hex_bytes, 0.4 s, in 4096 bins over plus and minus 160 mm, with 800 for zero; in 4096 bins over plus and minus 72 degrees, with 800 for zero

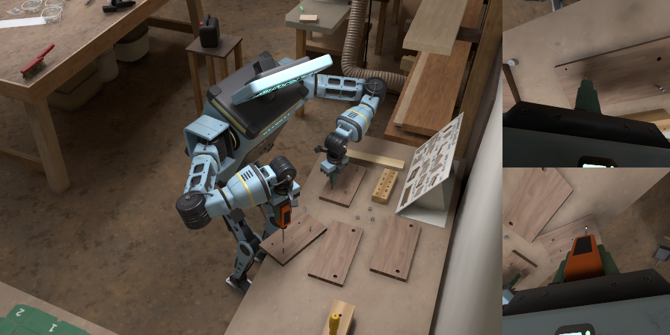R 45 1295 1160, 0 100 0, -82 0 -57, 42. L 269 1466 1486, 0 100 0, 82 0 58, 0. Base. Camera 2312, -3 68 73, 100 5 0

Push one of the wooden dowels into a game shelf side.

800800800800800800B5D7FD7FE881800800800FF7800800800
